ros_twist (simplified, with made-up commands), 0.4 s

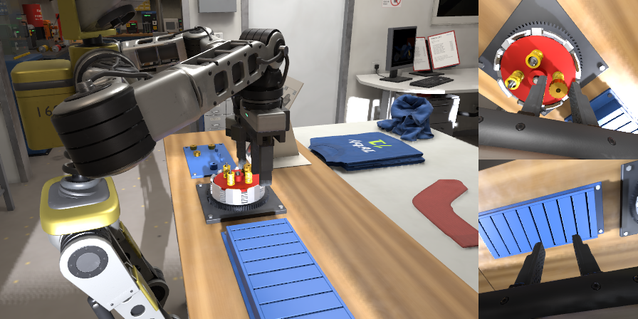R 261 -384 201, 1 0 -100, 19 98 1, 40. L 351 -140 105, 1 0 -100, 38 -92 0, 33. Base. Camera -13 -915 468, 37 85 -37, 91 -41 -2

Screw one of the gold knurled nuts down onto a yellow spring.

right_twist: {linear: {x: 0.000, y: 0.000, z: 0.000}, angular: {x: 0.00, y: 0.00, z: 0.00}}
right_gripper: {position: 0.040}
left_twist: {linear: {x: 0.000, y: 0.001, z: -0.001}, angular: {x: -0.01, y: 0.00, z: -0.45}}
left_gripper: {position: 0.000}
cmd_vel: {linear: {x: 0.000, y: 0.000}, angular: {z: 0.000}}
